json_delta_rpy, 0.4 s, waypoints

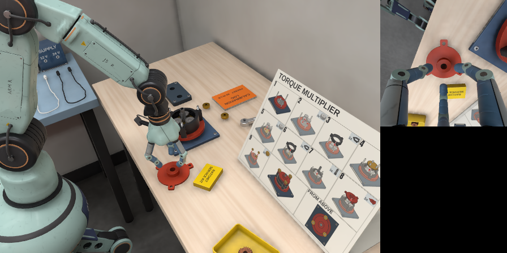R 326 -144 64, 0 0 -100, 100 -2 0, 50, tips 0 -33 147, 28 16 147, -29 16 147. Base. Camera 122 -908 791, 27 74 -62, 89 -44 -14

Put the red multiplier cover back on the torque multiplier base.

{"arm": {"position": {"x": 0.8, "y": -0.5, "z": -40.5}, "rotation": {"roll": -0.5, "pitch": -0.3, "yaw": 0.0}, "thumb": {"thumb_x": 0.0, "thumb_y": -0.1, "thumb_z": 0.0}, "index": {"index_x": 0.4, "index_y": 0.1, "index_z": 0.1}, "middle": {"middle_x": -0.4, "middle_y": 0.1, "middle_z": 0.1}}, "base": {"forward": 0.1, "left": 0.0, "turn_left": 0.0}}
